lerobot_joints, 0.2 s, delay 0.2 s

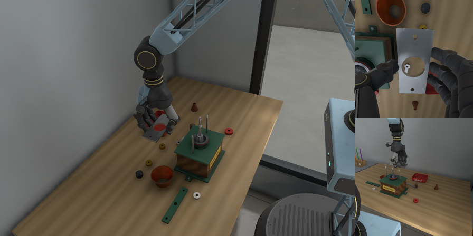R joints -14 32 -1 100 1 47 20, 718 152 165, 1 0 -100, 99 -14 1, 55, tips 0 -40 175, 30 37 178, 0 38 178, -30 38 178. Torso joints 481. Camera 366 763 767, 32 -70 -63, -93 -37 -6
{"j1.pos": -13.6, "j2.pos": 32.2, "j3.pos": -0.8, "j4.pos": 100.2, "j5.pos": 0.8, "j6.pos": 47.0, "j7.pos": 20.2, "grip.pos": 36, "thumb_x.pos": 0.0, "thumb_y.pos": -40.3, "thumb_z.pos": 175.2, "index_x.pos": 30.3, "index_y.pos": 37.4, "index_z.pos": 178.0, "middle_x.pos": 0.0, "middle_y.pos": 37.7, "middle_z.pos": 177.8, "ring_x.pos": -30.3, "ring_y.pos": 37.9, "ring_z.pos": 177.7, "t1.pos": 481.3}

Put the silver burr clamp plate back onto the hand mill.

{"j1.pos": -14.0, "j2.pos": 21.3, "j3.pos": -0.9, "j4.pos": 108.0, "j5.pos": 0.6, "j6.pos": 50.5, "j7.pos": 20.7, "grip.pos": 26, "thumb_x.pos": 0.0, "thumb_y.pos": -22.7, "thumb_z.pos": 171.1, "index_x.pos": 30.3, "index_y.pos": 27.4, "index_z.pos": 176.0, "middle_x.pos": 0.0, "middle_y.pos": 28.7, "middle_z.pos": 176.0, "ring_x.pos": -30.3, "ring_y.pos": 28.4, "ring_z.pos": 175.8, "t1.pos": 481.4}
